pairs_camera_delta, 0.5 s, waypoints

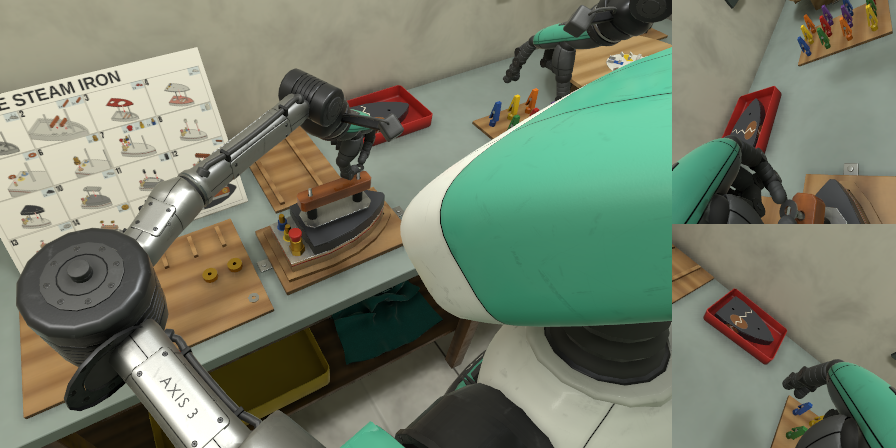R 330 -217 737, 2 66 75, -45 -66 59, 96, tips 15 -12 123, 24 106 124, 6 106 125, -10 40 66, -21 40 59. L 35 -93 757, 2 66 75, -46 67 -58, 5, tips 18 -32 107, 19 -59 108, 6 -45 64, -10 -41 58, -22 -41 53. Base. Camera 655, -2 -67 -75

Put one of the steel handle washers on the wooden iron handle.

R: position x=-1 y=+0 z=+0 thumb thumb_x=+1 thumb_y=-1 thumb_z=+0 middle middle_x=+0 middle_y=+0 middle_z=+0 ring ring_x=+0 ring_y=+0 ring_z=+0 little little_x=-1 little_y=+0 little_z=+0 | L: position x=-1 y=+4 z=+7 rotation rx=-0.1 ry=-0.1 rz=-0.6 grip=-5 thumb thumb_x=+0 thumb_y=-2 thumb_z=-1 index index_x=+1 index_y=+4 index_z=-2 middle middle_x=+0 middle_y=+0 middle_z=+0 ring ring_x=+0 ring_y=+0 ring_z=+0 little little_x=+1 little_y=+1 little_z=+1 | base forward=+0 left=+0 turn_left=+0.0
